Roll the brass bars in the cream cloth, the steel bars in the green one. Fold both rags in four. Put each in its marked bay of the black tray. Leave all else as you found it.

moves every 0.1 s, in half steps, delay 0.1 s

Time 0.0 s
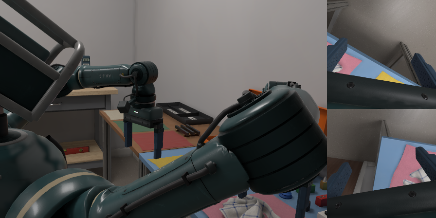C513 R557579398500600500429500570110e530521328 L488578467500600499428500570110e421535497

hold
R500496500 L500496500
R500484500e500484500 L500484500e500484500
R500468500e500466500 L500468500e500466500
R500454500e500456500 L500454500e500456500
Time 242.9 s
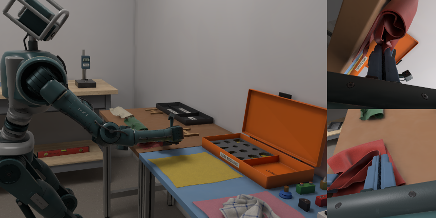C513 R497621632464534587592500539002e450593553 L483622619595517526507407537002e398599670

R500500502500500500500 L499500496
hold
hold
R506500501 L499500494
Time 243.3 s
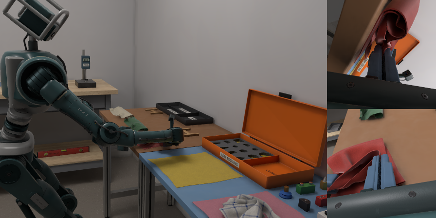C513 R497621632464534587592500539002e450593553 L483622619595517526507407537002e398599670

R513502496502502500500 L502502490498502500500
R517502495504502503500 L504502488
R517502495 L502502486
R515502496502500500500 L502502486
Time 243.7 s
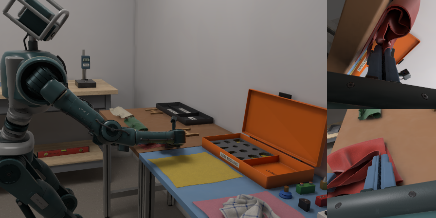C513 R500622631463532587592501539002e452590555 L484623618595517526507407537002e398599668

R515502496 L500500486e505494495
R510500500502502500500 L498500489
hold
hold
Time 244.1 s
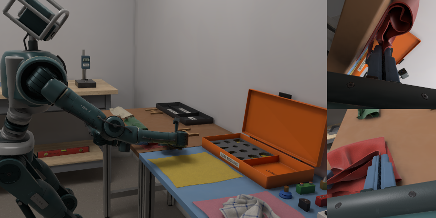C513 R502622629463531588592501539002e453588556 L485623617595517526507407537002e399598667

L497500493
R503498507500502498510
R501498504504502499508
R498498502506502501510
R496500497
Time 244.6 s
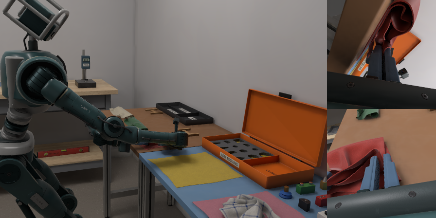C513 R502622630464529588592499538012e453589556 L485623616595517525507407537002e399598667

R499500494502500500500
R504500487502500500500
R507502479
R510500475
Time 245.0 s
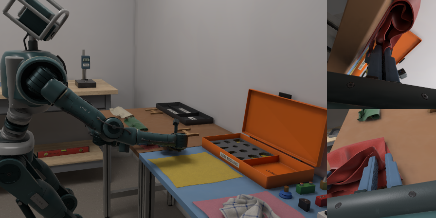C513 R502622627464528589593499538014e453589555 L484623616595518525507408537002e399598667

R510500473
R511500471
R513498472
R513488472494500497500
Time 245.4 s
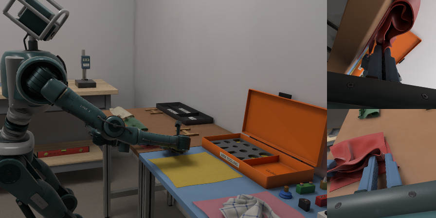C513 R505622621464528589593499538014e455586554 L484623616595518525507408537002e399598667

R515476470487500494500
R515470468483500493500
R513470472483500495500
R509482483
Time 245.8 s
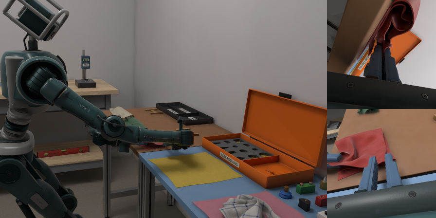C513 R508618615465536586593499538014e455586548 L484623616595518525507408537002e399598667

hold
R500500500500500500500
hold
hold
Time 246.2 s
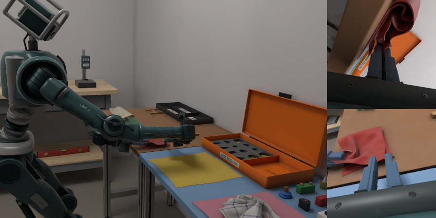C513 R509615613466541585593500538014e455585546 L484623616595518525507408537002e399598667

L499500496504502501510
L497502493506502501509
L497500495504500501500
L497500495
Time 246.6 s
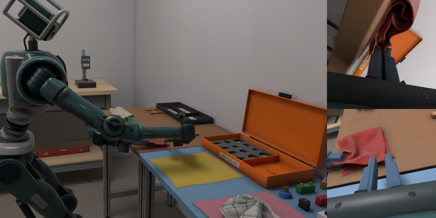C513 R509615613466541585593500538014e455585546 L484623615595517524508407535002e399598667

L491502492502500500500
L485502490504502501500
L482500485504502501500
L478500484504500501500
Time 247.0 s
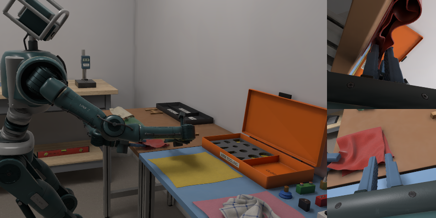C513 R509615613466541585593500538014e455585546 L482623613595517524508406533011e399599666

L477500482506500503500
L479502482
L479502482504502501500
L476500484504502501500
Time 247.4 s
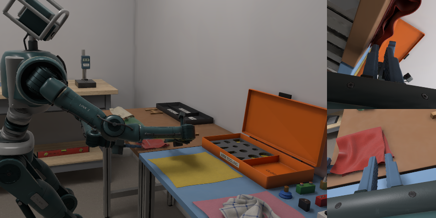C513 R509615613466541585593500538014e455585546 L477623609595518524510405530011e397600664

L468492483501500504500
L463482480501500508500e499502494
L461476479499500508500e501500494
L465478480499500508500e499502492
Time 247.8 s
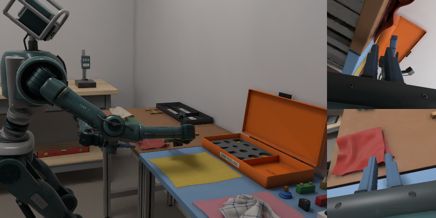C513 R509615613466541585593500538014e455585546 L469621605595521524514405529011e397601663

L478488488
hold
L500500500
hold
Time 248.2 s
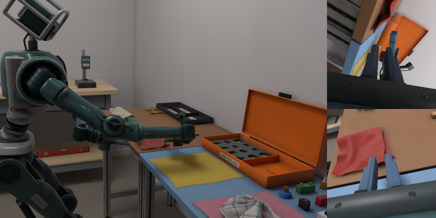C513 R509615613466541585593500538014e455585546 L465618603594524524517406529011e396602662

R498498502498498498504 L500496502500498502505
R489488504494492487500e499500482 L495486517498498510500
R481478507489486478508 L488476535497498520508
R474474508486484473500 L485470544498498524500
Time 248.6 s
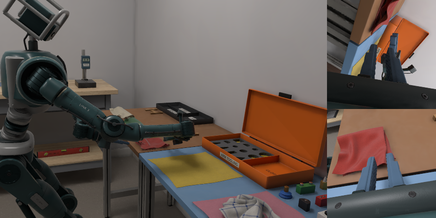C513 R507613614465547581590493543023e455585543 L464615607592532525524408530021e396601665

R474476508486482471504 L487470544498498524505
R475474506486482471500 L487470544498496524500
R475474506486482473505 L487472544500496524505e506486525
R474474508486482473500 L487470544498496524500e508484524
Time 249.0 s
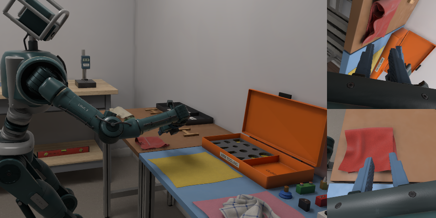C513 R502608615467561572582481554031e455585540 L461609615585547526538413532030e396600671

R476474508486482471504 L487470544498496524505
R476472508488482472500 L487472544498496526500
R474474510488482474504 L488472547498496524504
R471478514486482473500 L488474551498498524500
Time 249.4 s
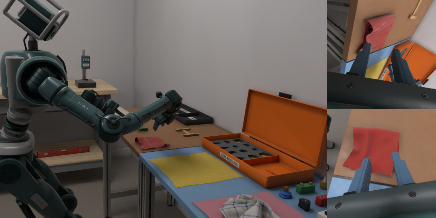C513 R495601617473576559566470569040e456582537 L458602627572564527555424535040e398597677

R467478517486480475503 L489476555498498524500e507480534
R465478519487476480500 L490478559496500524500e515454557
R464480521488472484500 L490480563494502523505e511446571
R461480526486470484500 L489480569492502525500e495460566
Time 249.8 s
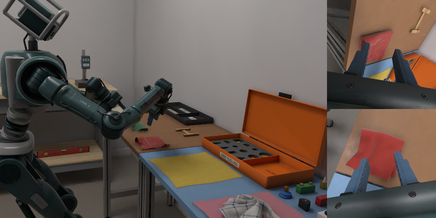C513 R488597621478586546547468582043e458579540 L455597640559577524568436537045e400588688

R457482529486470486505 L491484569490502525500e486466563
R457484529486470486500 L492484572490502523500e482454570
R454484531488470486500e515472533 L492484576492502523505e480444574
R454482531488470486500e520458526 L490484575492502525500e474440571
